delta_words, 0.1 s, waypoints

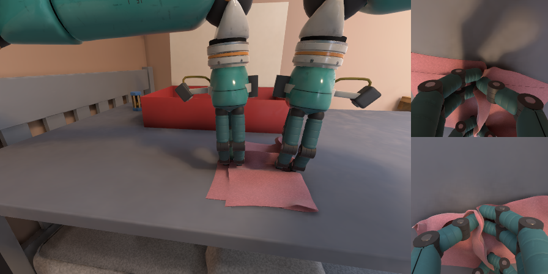R 136 150 266, -9 100 0, -27 -3 -96, 0, tips 0 -7 142, 12 7 144, -12 8 144. L 47 150 280, 9 100 -4, 15 3 99, 0, tips 0 5 142, 12 -5 144, -12 -6 144. Base. Head 8 22. Camera 965, 0 37 93, 100 0 0

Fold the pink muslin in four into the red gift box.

R down 2 near 1 tipaway 0t500515493i500490495m500488495 L down 3 near 1 tipaway 0 open 1t500486493i500511496m500512494 B500500500 E502499
